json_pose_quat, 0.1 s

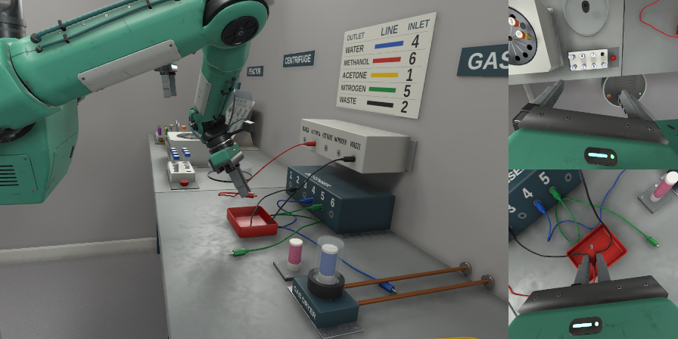R 554 -50 92, 44 -24 -87, -48 -88 0, 14. L 402 397 309, 10 -2 -99, -25 -97 0, 110. Base. Camera 316 -828 360, 31 92 -25, 95 -30 6
{"right": {"position": [0.554, -0.050, 0.092], "rotation": [0.066, 0.936, -0.240, 0.250], "gripper": 0.014}, "left": {"position": [0.402, 0.397, 0.309], "rotation": [0.005, 0.991, -0.126, 0.052], "gripper": 0.110}, "base": [0.000, 0.000, 0.000]}

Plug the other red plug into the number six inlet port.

{"right": {"position": [0.581, -0.047, 0.090], "rotation": [0.031, 0.959, -0.121, 0.255], "gripper": 0.000}}
